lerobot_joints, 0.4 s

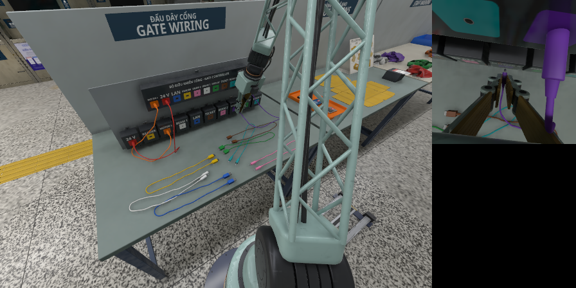R joints 31 32 109 21 26 -51, 734 -368 86, 29 1 -96, 2 -100 -1, 10. Torso joints 18. Base. Head -29 44. Camera 52 170 630, 62 -35 -70, -48 -88 0
{"j1.pos": 31.5, "j2.pos": 32.3, "j3.pos": 109.3, "j4.pos": 21.3, "j5.pos": 25.9, "j6.pos": -50.6, "grip.pos": 6, "t1.pos": 17.6, "forward.pos": 0.0, "left.pos": 0.0, "turn_left.pos": 0.0, "pan.pos": -28.9, "tilt.pos": 44.5}

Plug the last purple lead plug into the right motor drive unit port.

{"j1.pos": 30.9, "j2.pos": 32.8, "j3.pos": 108.4, "j4.pos": 21.1, "j5.pos": 25.9, "j6.pos": -49.8, "grip.pos": 0, "t1.pos": 17.7, "forward.pos": 0.0, "left.pos": 0.0, "turn_left.pos": 0.0, "pan.pos": -29.0, "tilt.pos": 44.5}
